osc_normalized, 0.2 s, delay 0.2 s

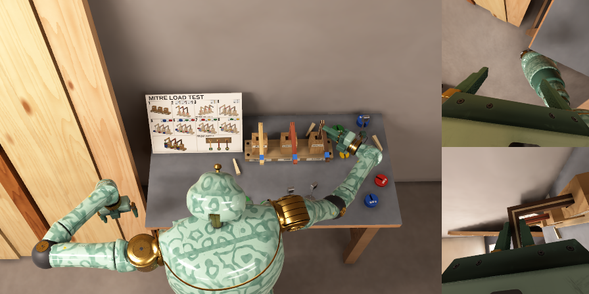R 439 -550 241, 79 61 -3, -1 -3 -100, 19. L 305 340 222, -7 0 -100, -9 -100 0, 110. Base. Camera -458 59 1961, 48 -9 -87, -26 -96 -5

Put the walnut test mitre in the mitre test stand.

[0.000, 0.000, 0.000, 0.000, 0.000, 0.000, 1.00, 0.000, 0.000, 0.000, 0.000, 0.000, 0.000, -1.00, 0.000, 0.000, 0.000]
